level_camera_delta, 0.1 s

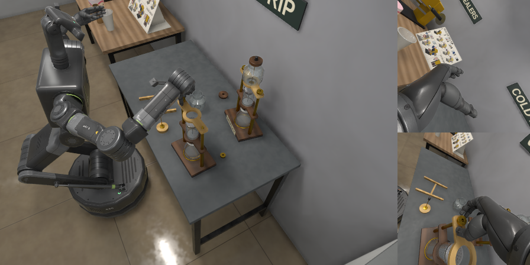R -69 809 798, 0 100 1, 4 -1 100, 32, tips 16 23 124, 24 71 125, 6 71 126, -10 40 66, -21 39 60. L -553 770 1426, 99 -12 -7, -8 -7 -99, 96, tips 15 12 123, 21 -106 124, 4 -106 125, -13 -107 122, -28 -104 102. Base. Camera 1138, 0 79 61, 100 0 0

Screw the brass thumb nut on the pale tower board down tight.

R500501501500482500491t500504500i500497500m500494500r500500500l500500500 L500500500500500500500 B500500500
